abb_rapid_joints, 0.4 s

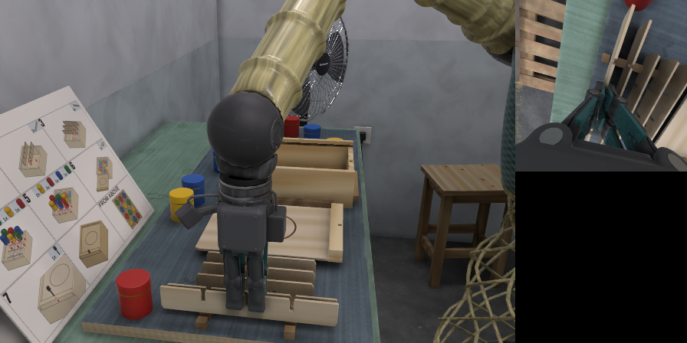R joints 116 -17 42 65 -36 -60 73, 789 293 69, 1 0 -100, -32 -95 0, 3. Torso joints 596. Base. Camera 857 827 469, -14 -91 -38, -99 16 -1
MoveAbsJ [116.3,-17.1,42.1,65.0,-36.0,-59.6,73.5], vmax, fine, tool0;
g_MoveTo 3.0;
Set_torso [596.2];
Set_base [0.0,0.0,0.0];

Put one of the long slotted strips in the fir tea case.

MoveAbsJ [122.4,-13.3,44.6,69.8,-35.1,-62.1,73.3], vmax, fine, tool0;
g_MoveTo 0.2;
